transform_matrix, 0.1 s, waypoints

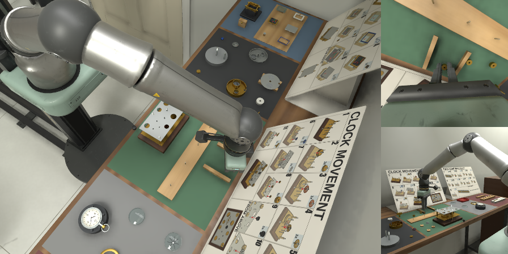R 658 46 870, 0 0 -100, -49 87 0, 13. Base. Camera 693 -234 1586, -23 39 -89, 85 53 1
matrix: -0.872 -0.490 0.003 0.658 -0.490 0.872 0.002 0.046 -0.004 0.000 -1.000 0.870; gripper: 0.013
base: 0.000 0.000 0.000

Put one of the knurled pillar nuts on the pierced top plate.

matrix: -0.876 -0.483 -0.002 0.657 -0.483 0.876 0.007 0.046 -0.001 0.007 -1.000 0.880; gripper: 0.000
